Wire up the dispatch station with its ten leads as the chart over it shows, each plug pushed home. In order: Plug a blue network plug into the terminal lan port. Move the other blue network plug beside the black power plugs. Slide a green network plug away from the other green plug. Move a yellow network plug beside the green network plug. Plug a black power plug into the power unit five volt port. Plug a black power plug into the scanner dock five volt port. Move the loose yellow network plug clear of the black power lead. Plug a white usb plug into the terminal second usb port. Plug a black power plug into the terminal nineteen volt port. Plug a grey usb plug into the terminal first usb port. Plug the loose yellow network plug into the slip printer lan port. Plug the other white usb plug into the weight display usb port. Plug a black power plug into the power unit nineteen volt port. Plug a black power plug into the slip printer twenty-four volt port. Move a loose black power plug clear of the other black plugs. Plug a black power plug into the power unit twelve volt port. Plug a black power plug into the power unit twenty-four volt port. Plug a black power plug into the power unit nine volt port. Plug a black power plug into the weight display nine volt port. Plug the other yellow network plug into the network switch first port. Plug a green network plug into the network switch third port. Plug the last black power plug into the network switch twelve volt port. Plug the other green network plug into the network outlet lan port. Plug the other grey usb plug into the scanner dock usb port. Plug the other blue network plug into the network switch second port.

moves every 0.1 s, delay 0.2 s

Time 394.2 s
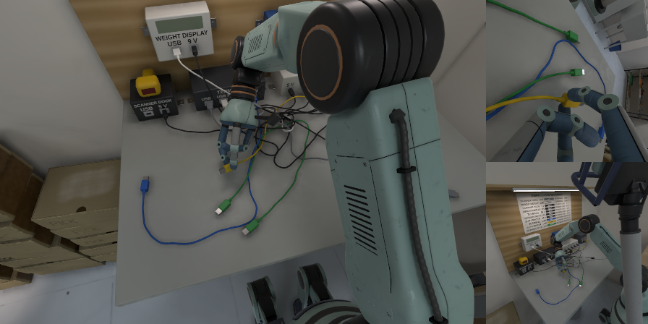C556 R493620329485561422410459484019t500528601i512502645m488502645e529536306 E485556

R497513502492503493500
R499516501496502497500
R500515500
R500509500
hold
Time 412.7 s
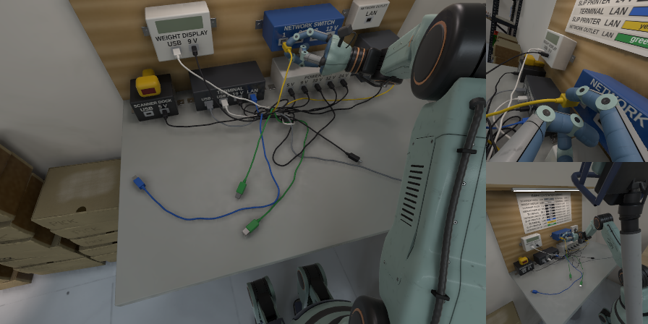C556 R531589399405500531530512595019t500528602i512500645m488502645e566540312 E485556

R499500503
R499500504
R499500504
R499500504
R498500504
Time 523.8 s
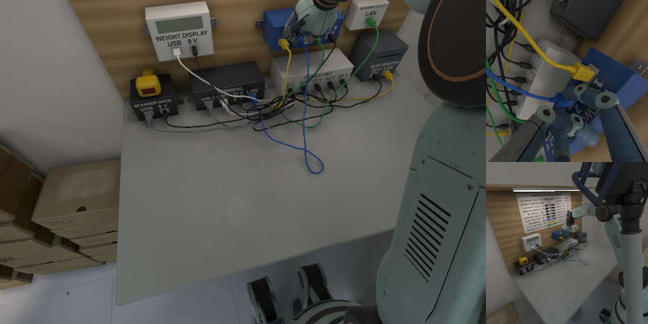C556 R539587407492585552481447583022t500528603i512495642m486495642e546519289 E485556

R501502496
R501502496
hold
hold
hold
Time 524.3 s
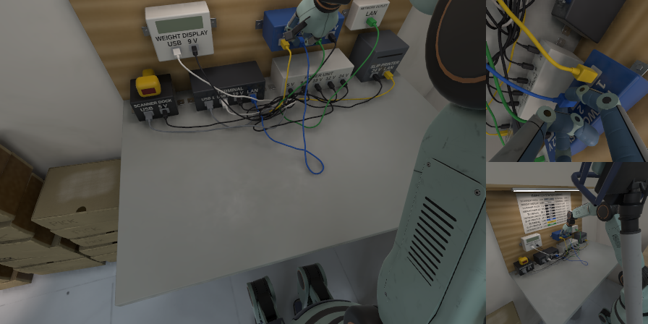C556 R539587405491585553481447582020t500528603i512499643m486499644e547518287 E485556

Ri510506499m490506499
hold
Ri510505498m490505498
Ri511508500m490507500
Rt500500499i503506503m498506503
Ri498505505m503505504
Ri491504503
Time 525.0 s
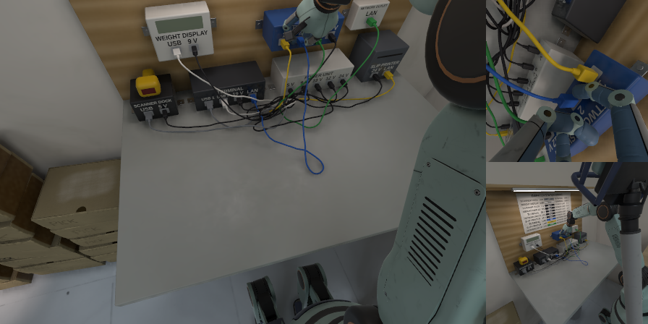C556 R539587405491585552481447583035t500528603i523505641m476505642e547518287 E485556

R500500501i487505502
Ri487507502m502500500
Rt500500501i492509502
Ri499510502
Ri507511500
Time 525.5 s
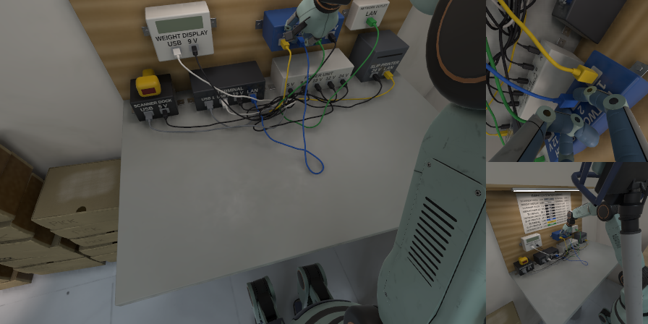C556 R539587405491585552480447582030t500528602i515509646m479510646e547518287 E485556

R501499501i508508498
R503493495i510506498
R507486487i511504498
R519486478497500500500i509500500
R532489472495500500500i501497502
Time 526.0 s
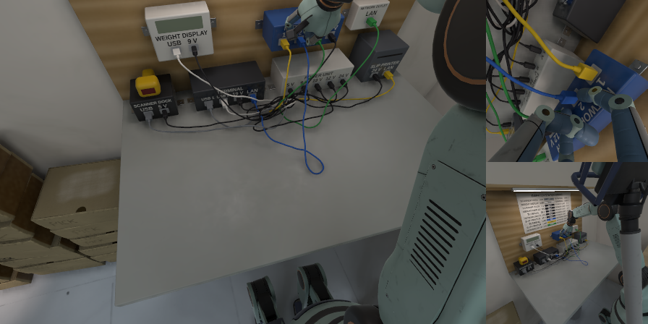C556 R540585403491585553480447582035t500528603i521515645m479511646e547517285 E485556

R542495471494499499500i496497503m501501501
R546500471494499499500i494498502
R548502472493499499500
R549501472493499499500
R548501473493499499500
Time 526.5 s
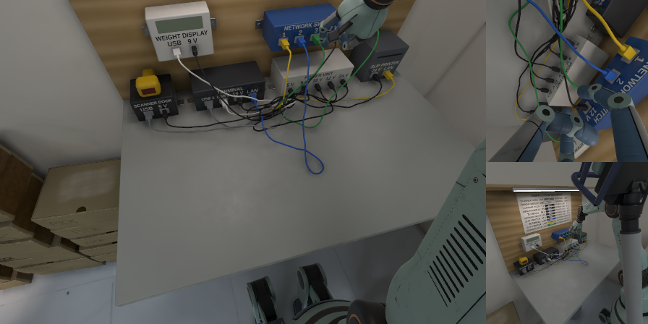C556 R560582388491589545479454586035t500528603i522512647m480511647e550513276 E485556

R549502472492499499500i499500500
R551502472492499498500
R550502473493500498500
R547502475493500499500
R543502477494499499500
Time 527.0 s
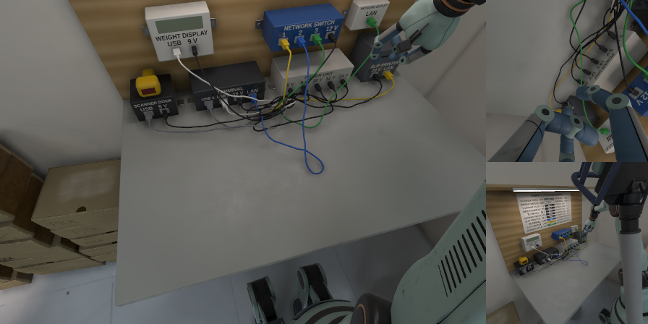C556 R587582373492594533477466591034t500528603i520512647m480512647e554512274 E485556

R532501483495499499500
R523501488496500499500
R512501494
R504500498499500499500
hold
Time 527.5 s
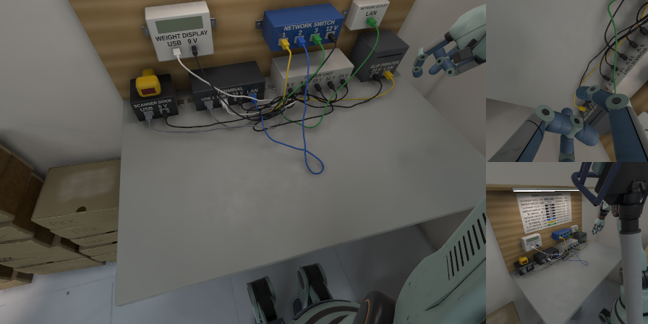C556 R605583363493596525476474593034t500528603i520512647m480512647e559513276 E485556

hold
Rt500496510i511506500m489506500
Rt500484528i517510502m483510502
Rt500475533i523513503m477514503
Rt500478520i523513501m477514501
